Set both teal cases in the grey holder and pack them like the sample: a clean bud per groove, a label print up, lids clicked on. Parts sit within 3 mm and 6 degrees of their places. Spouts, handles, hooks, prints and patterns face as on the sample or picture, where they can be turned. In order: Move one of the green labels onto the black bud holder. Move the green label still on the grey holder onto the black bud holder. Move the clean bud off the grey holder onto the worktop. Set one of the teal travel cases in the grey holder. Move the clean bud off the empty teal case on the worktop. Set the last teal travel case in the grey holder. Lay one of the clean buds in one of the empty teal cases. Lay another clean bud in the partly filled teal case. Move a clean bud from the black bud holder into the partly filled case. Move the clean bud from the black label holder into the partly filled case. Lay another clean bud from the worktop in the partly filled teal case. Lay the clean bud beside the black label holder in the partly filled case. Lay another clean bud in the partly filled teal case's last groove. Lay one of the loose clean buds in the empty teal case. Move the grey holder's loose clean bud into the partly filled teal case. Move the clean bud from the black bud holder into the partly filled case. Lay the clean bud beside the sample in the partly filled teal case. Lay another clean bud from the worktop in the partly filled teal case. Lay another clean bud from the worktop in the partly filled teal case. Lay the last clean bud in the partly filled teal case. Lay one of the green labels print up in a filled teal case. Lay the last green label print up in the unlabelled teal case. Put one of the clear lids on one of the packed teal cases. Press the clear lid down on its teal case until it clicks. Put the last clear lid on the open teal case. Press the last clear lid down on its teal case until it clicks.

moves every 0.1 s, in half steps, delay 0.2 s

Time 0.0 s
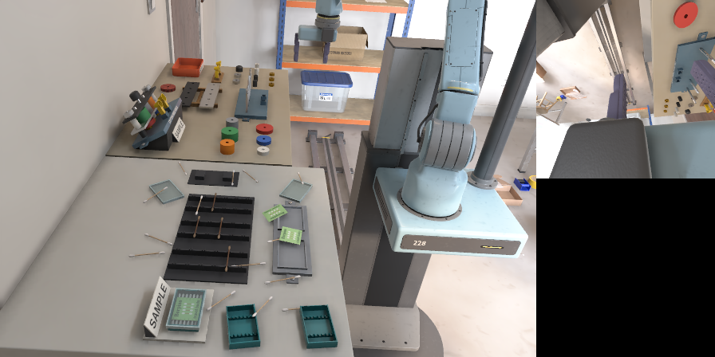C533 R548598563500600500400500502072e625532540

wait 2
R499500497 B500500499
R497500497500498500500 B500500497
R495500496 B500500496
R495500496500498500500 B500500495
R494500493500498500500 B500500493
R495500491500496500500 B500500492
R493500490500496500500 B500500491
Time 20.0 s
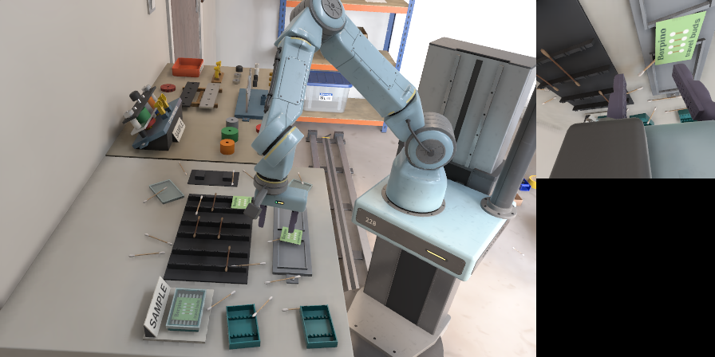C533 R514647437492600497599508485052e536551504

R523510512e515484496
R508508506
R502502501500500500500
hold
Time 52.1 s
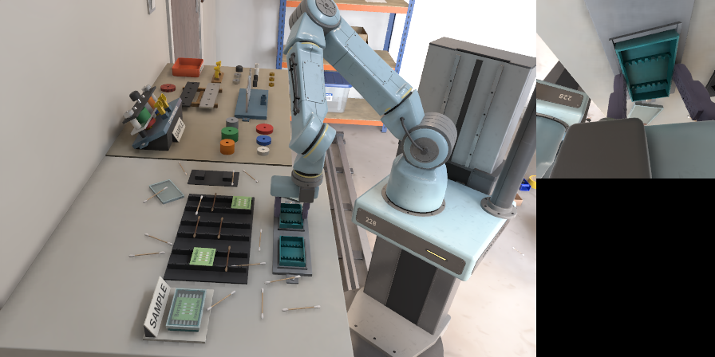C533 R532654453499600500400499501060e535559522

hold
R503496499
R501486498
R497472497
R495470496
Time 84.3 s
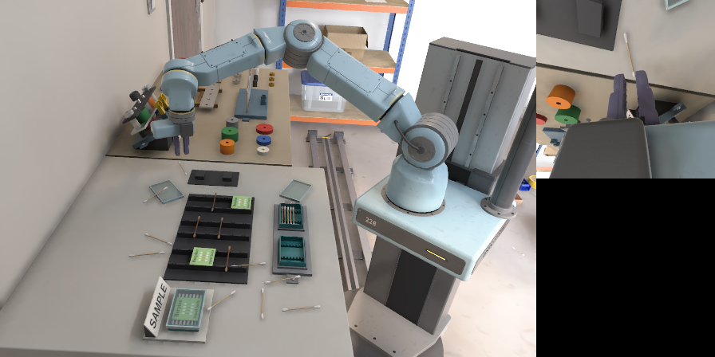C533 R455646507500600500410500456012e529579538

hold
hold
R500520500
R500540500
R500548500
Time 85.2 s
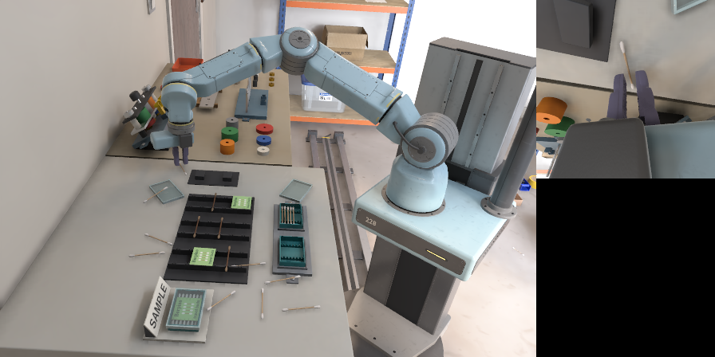C533 R455657507500600500410500456012e527585539

hold
hold
hold
R500500500500500500488
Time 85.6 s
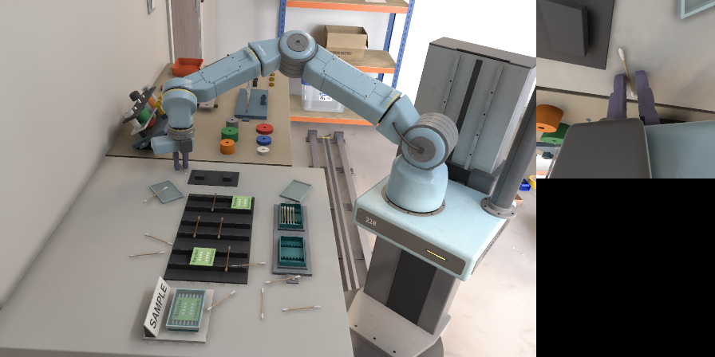C533 R454658507499600500410500456012e526585539

hold
hold
hold
hold
hold
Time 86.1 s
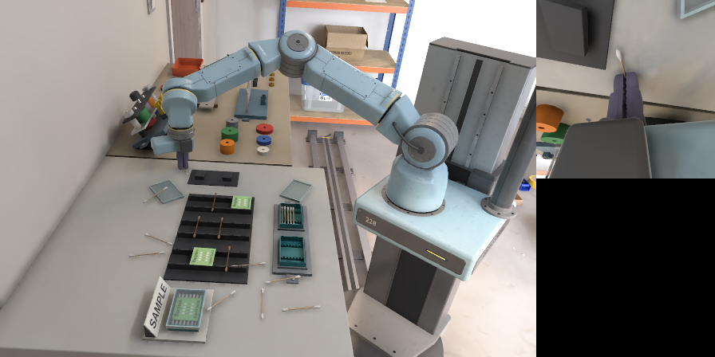C533 R454658507499600500410500456001e526585539

R500492500
R500482500
R510468493500504500500
R525458483500508500500
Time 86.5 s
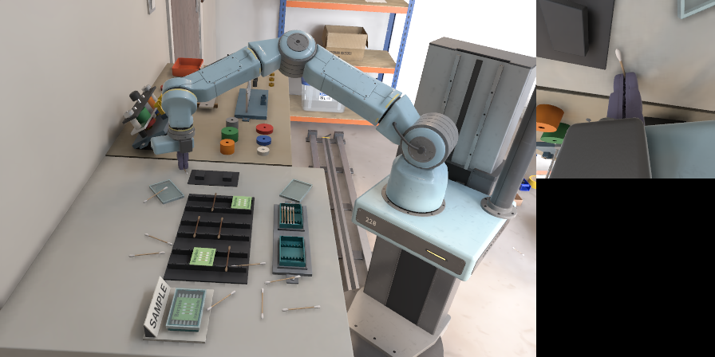C533 R454657507500600500410500456001e527584539

R547458468501510498500
R568468451501512498500
R581482442500514500500
R586492440500514500500
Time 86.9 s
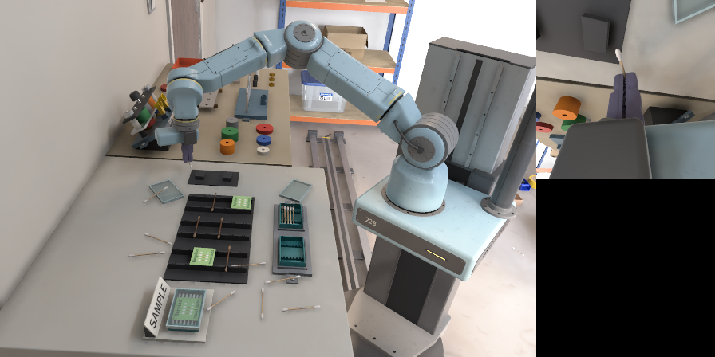C533 R462649502500600500408500462001e532575540

R589498439498514499500
R587502438498516499500
R587502438500516500500
R584500439501514498500e509480491
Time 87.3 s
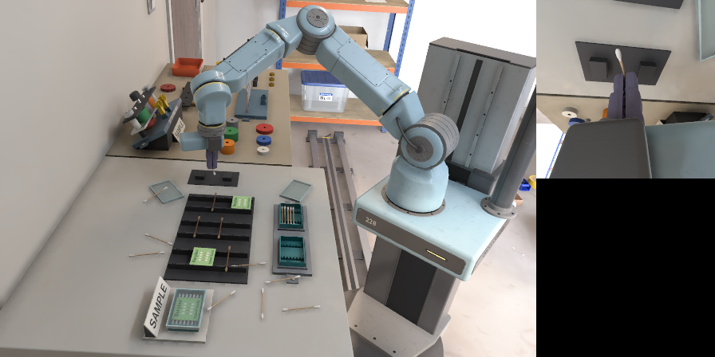C533 R481647488500600500404500472001e537567540

R586500440499514497500
R587500438498514499500
R587500438500514500500
R587502438500516500500
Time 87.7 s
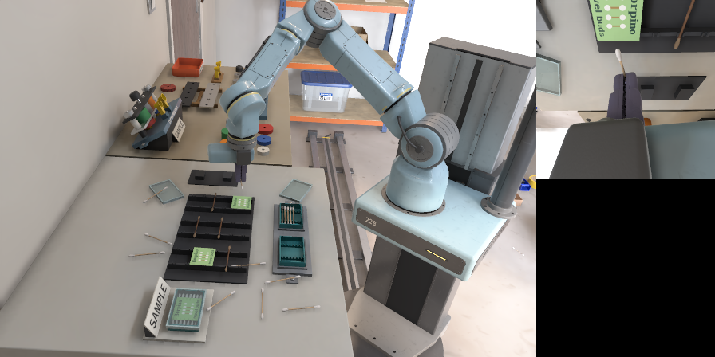C533 R500647475500600500401500483001e539562537

R584502439500516500500
R580500444498514499500
R569504452498512499500
R554512463500510500500
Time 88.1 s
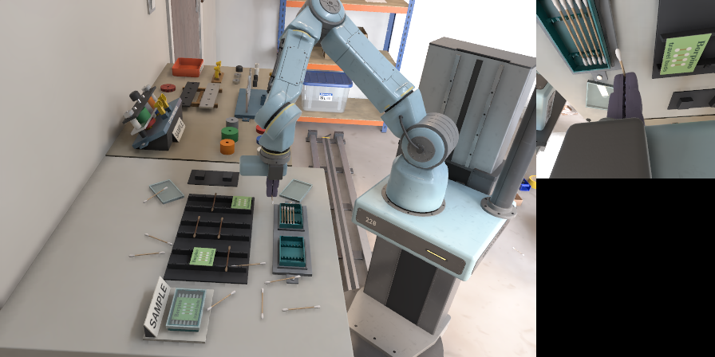C533 R519647461499600500400499494001e538558529

R536520474501506498500e480512476
R516522488499504497500
R503518497
hold
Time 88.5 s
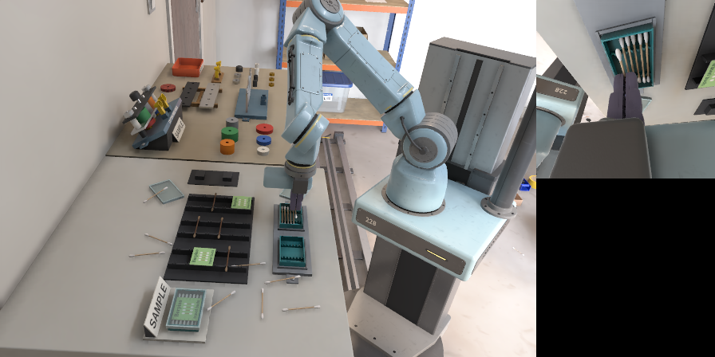C533 R529650454500600500400500500001e535559524

R500502500
hold
hold
R498500499500500500510
R500500500500500500506
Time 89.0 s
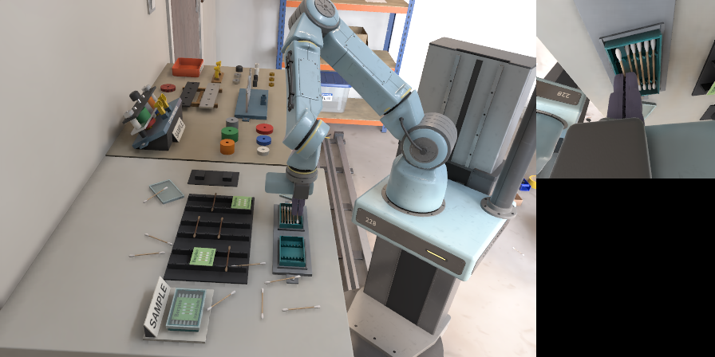C533 R529652454501600500400501501001e534560524

R500500500
hold
R500494500
R500482500502502501500
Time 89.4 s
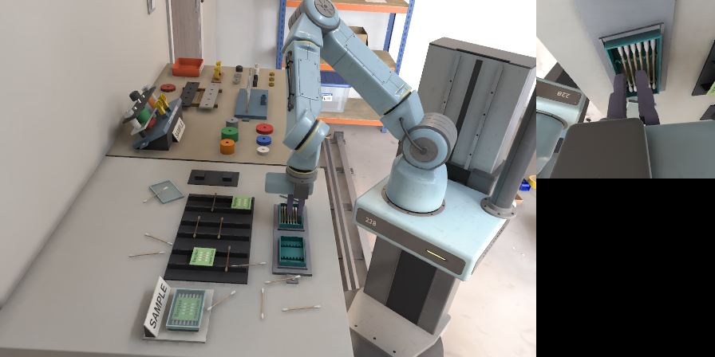C533 R529652454501600500400501501012e534560524

R488468503502506501500
R467458510504512500500
R441460515504520500500
R417472520504524500500
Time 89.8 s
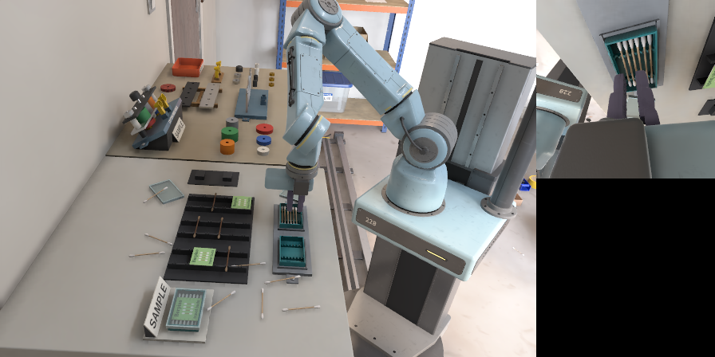C533 R527647454500600501400500504012e538557525

R402486524507524499500
R396494526507526499500
R395498525507526499500
R394500527507526499500
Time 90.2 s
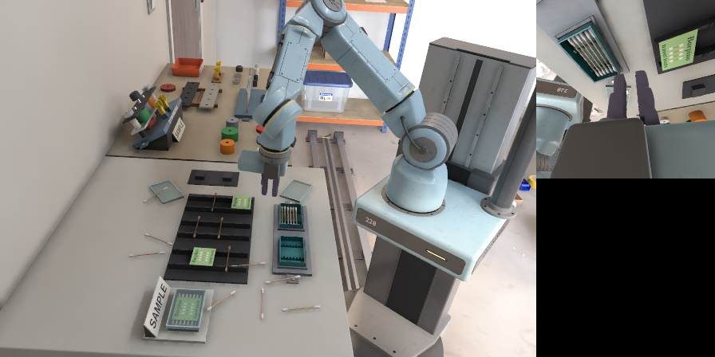C533 R508642459502600505402500522012e537557524

R395500525505526498500
R395500525505526498500
R396502526507524499500
R395500524507524499500
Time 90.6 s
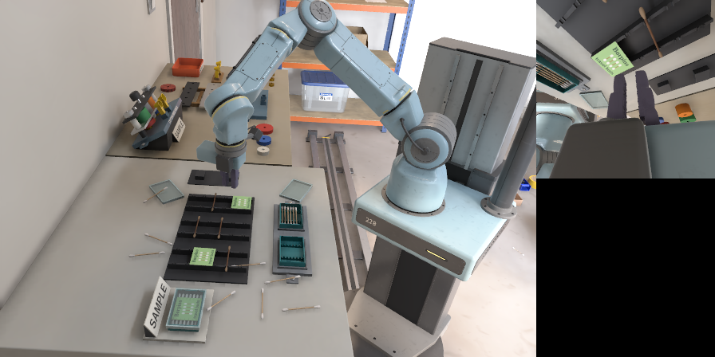C533 R485641465505599509409501541012e530564519

R398500523505526498500
R403502522505524498500
R412502520505522498500
R429500517505518498500
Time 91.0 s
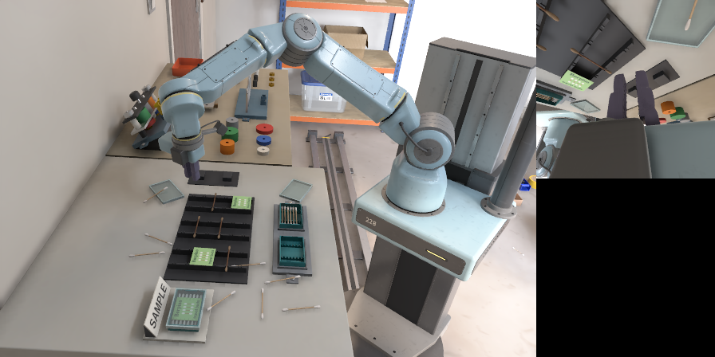C533 R463641470509599512419501558012e521573509

R447500511503512499500
R464500508502508501500
R478502505502506501500
hold
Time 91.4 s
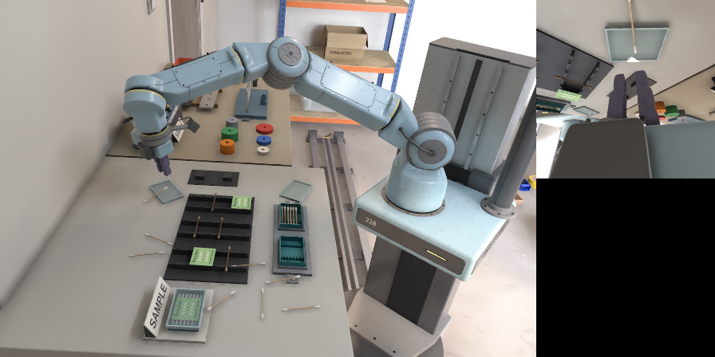C533 R449641474512598513426500567012e516582500

hold
hold
R501524498
R499548497e490528513
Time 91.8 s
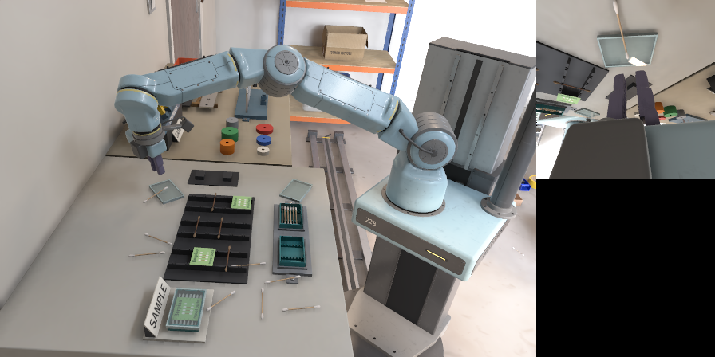C533 R447642474512598514427500569012e516583499

R498560499
R500554500
R500538500
R500524500
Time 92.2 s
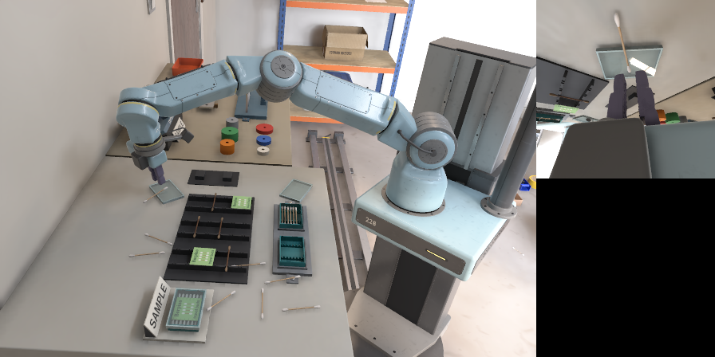C533 R447651474513598513427500568012e514589501

hold
hold
hold
hold
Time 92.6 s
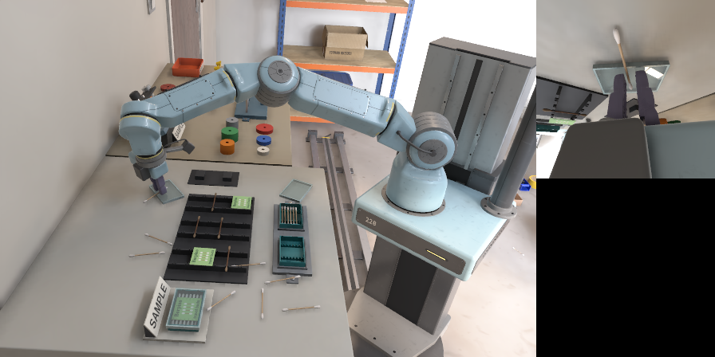C533 R447656474512598513427500569012e513591502

R500500500500500500488
hold
hold
hold
hold
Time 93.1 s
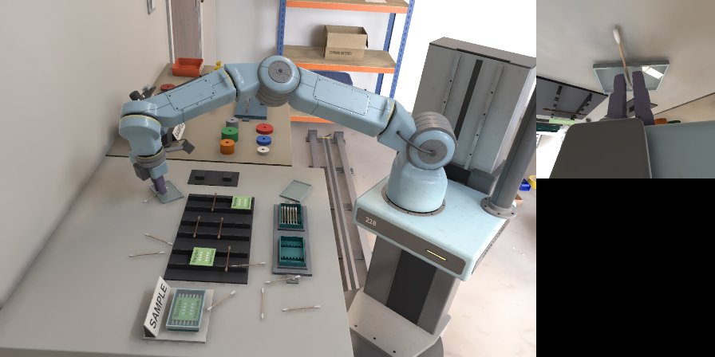C533 R447656474512598513427500569002e513591502

hold
R500494500500498500500
R500480500
R514466498500494500500
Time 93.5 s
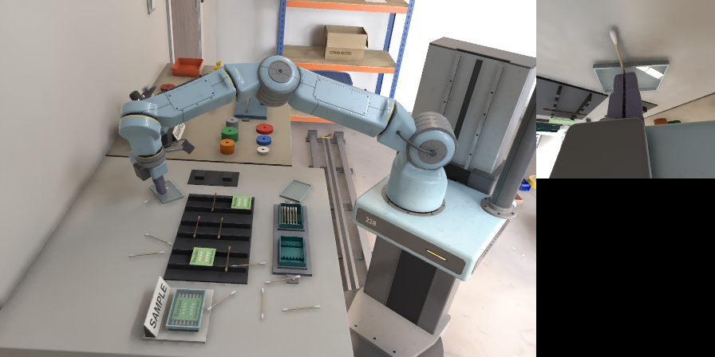C533 R447656474512598513427500568001e513590502

R536458492497486501500
R560462489497482503500
R580474487495480502500
R591488483495478502500
